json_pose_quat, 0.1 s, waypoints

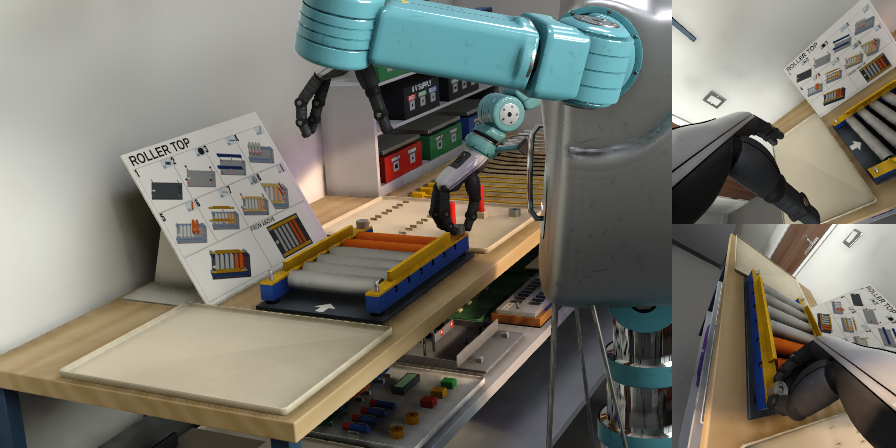R 359 -334 68, 0 -1 -100, 76 64 -1, 17, tips 15 30 124, 22 62 125, 4 62 125. L 412 89 336, 0 0 -100, -100 0 0, 96, tips 15 12 123, 21 -106 124, 4 -106 125. Base. Camera -121 1599 623, 34 -90 -26, -94 -33 -8
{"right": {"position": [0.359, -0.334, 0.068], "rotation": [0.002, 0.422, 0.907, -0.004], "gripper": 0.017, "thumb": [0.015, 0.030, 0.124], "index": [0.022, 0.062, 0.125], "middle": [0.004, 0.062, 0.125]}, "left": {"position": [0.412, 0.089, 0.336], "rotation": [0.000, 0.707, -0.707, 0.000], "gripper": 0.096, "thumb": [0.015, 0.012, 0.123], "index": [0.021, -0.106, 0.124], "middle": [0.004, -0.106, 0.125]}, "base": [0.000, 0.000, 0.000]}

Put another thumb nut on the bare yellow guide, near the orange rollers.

{"right": {"position": [0.358, -0.333, 0.067], "rotation": [-0.002, 0.481, 0.877, -0.003], "gripper": 0.003, "thumb": [0.017, 0.044, 0.120], "index": [0.021, 0.052, 0.122], "middle": [0.004, 0.056, 0.123]}, "base": [-0.001, 0.000, 0.000]}
